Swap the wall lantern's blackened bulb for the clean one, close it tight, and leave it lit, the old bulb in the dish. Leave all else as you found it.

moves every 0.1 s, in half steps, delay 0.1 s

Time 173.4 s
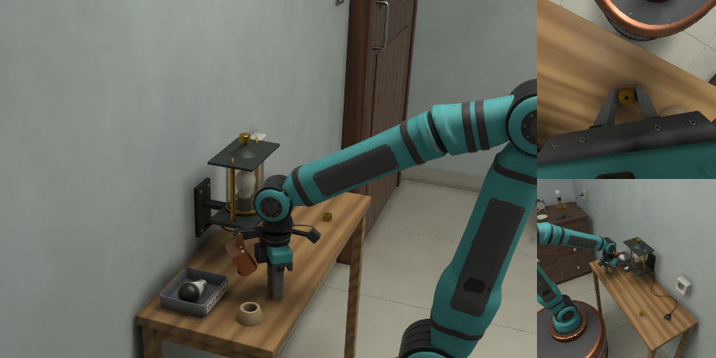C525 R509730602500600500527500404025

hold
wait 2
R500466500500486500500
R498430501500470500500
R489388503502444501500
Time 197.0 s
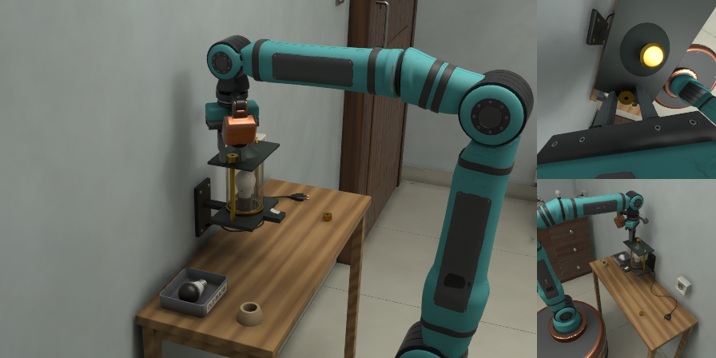C525 R484661630500600500597500524034

R502498499500526500500
R502498499500564500500
R502498498500600500500
R502498498500626500500
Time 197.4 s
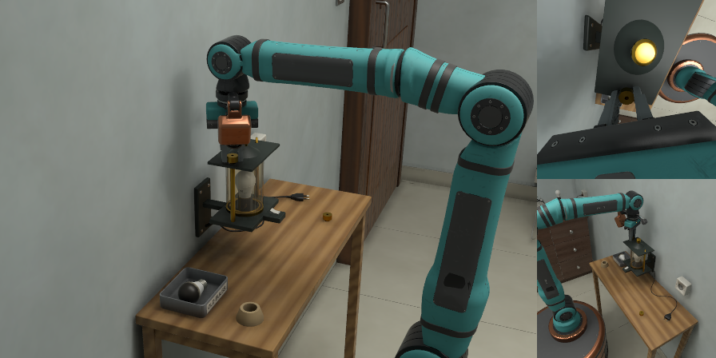C525 R484661630500600500600500504025

R502498498500638500500
R501498498500640500500
R502498499500642500500
R502498499500640500500
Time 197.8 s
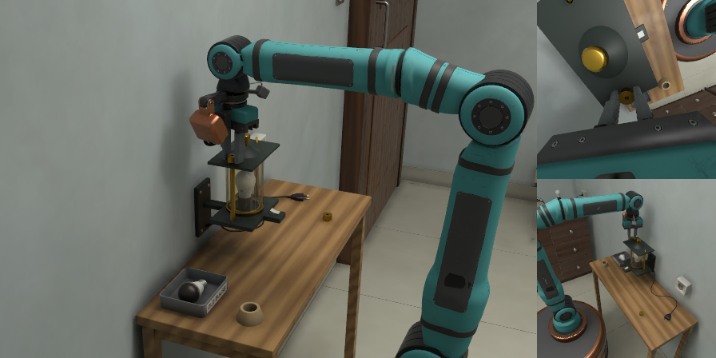C525 R485661630500600500574500433025

R501498499500640500500
R501498498500640500500
R500498500500642500500
R500498500500642500500
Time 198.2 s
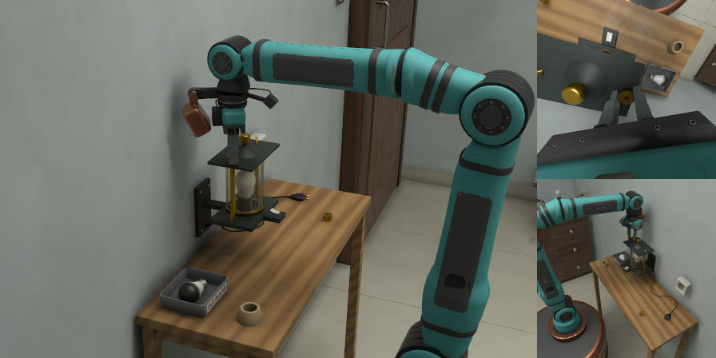C525 R485661629500600500502500400025

R500498500500642500500
R500498500500640500500
R500498500501640502500
R501498502501640502500
